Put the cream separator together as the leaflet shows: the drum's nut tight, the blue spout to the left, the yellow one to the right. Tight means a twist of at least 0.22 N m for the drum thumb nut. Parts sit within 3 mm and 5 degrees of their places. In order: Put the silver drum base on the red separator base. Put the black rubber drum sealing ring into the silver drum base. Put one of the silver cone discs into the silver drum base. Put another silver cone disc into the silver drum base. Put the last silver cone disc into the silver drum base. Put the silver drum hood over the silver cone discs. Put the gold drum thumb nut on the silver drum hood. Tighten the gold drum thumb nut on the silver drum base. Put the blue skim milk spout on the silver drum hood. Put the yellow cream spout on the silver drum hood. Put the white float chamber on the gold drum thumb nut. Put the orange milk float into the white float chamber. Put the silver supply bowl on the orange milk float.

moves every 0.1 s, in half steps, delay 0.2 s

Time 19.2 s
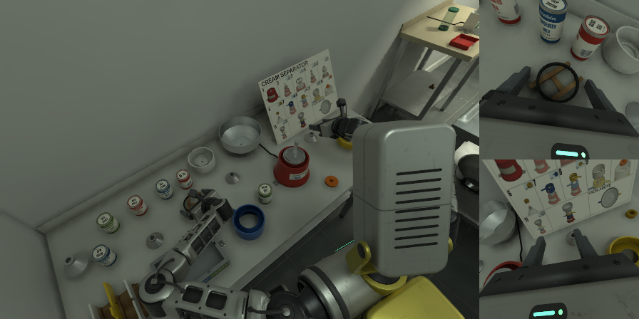C551 R574681438467558574591500541056e657671377 L446713369438560550563500578106e447663279

R511554529502504500500
R503544510
R500526502
hold
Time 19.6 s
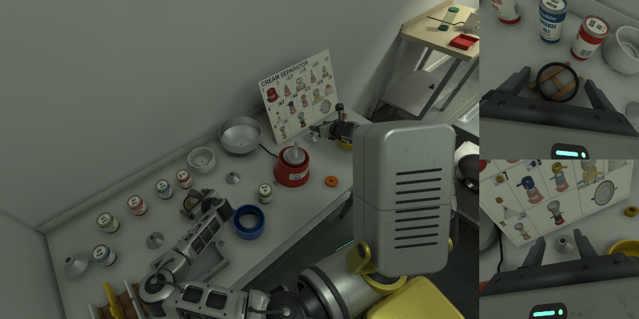C551 R578694447470557576593500536056e658675375 L446713369438560550563500578106e447663279

R500500500
hold
L500500500500500500460
L500500500500500500460
L500500500500500500460
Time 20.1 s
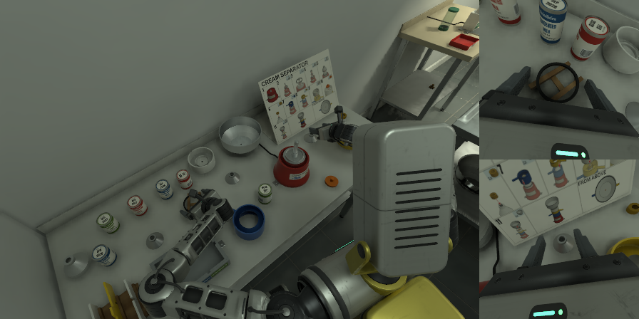C551 R578696448470557576593500536056e658676375 L446713369438560550563500578106e447663279

L500500500500500500490
L500496500500500500490
L502474500502502500490
L510450503502508500500
L539442514500518500500
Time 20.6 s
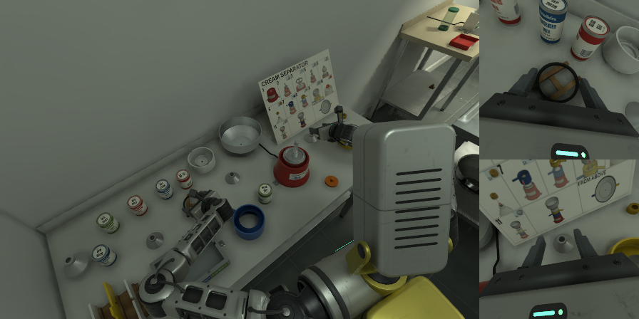C551 R578696448470557576593500536056e658676375 L446713369438560550563500578082e447663279

L572446527500526500500e502474518
L591450535500530500500
L595454535500530500500
L595454535500530500500
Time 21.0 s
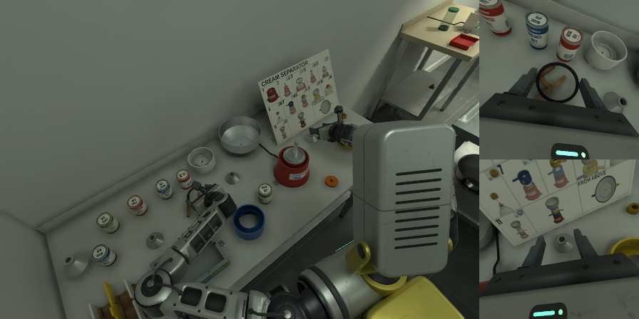C551 R578696447470557576593500536056e658676375 L454701372444560558572500570082e447659279

L595452535500532500500
L595448535500532500500e514474542
L595448535500532500500e518468544
Re502494502 L593448535500532498500e522470544
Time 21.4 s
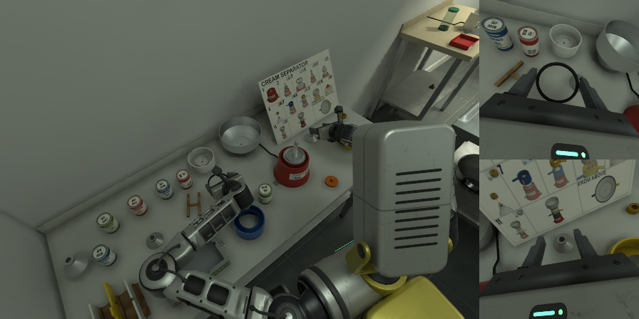C551 R578696448470557576593500536056e658676375 L475691380459560569586500551082e450655288

L593448535500530498500e524470544
L593446533500530500500
L593446533500532500500
L593446533500532500500
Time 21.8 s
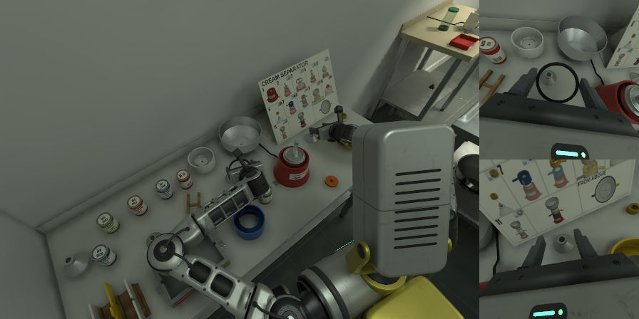C551 R578696448470557576593500536056e659675375 L497679387477560577596500529082e454648298

L593450533500532500500
L595452533502530500500e540474544
L593454531502530498500e540474540
L580464526500524500500
